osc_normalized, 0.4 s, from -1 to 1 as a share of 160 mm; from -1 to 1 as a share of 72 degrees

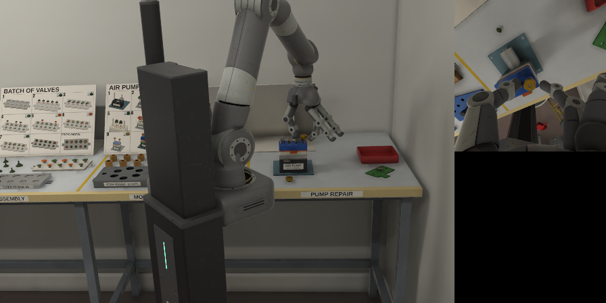R 490 174 941, 0 0 -100, 34 -94 0, 36, tips 0 -31 176, 30 125 157, 0 29 178, -30 124 157. Base. Camera -695 -1168 1521, 51 79 -33, 83 -56 -5

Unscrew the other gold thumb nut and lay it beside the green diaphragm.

[0.001, 0.001, 0.000, 0.002, 0.001, -0.599, 0.66, 0.000, 0.039, 0.000, 0.000, 0.000, 0.000, 0.000, -0.034, 0.000, 0.000, 0.000, 0.000, 0.000, 0.000, 0.000]
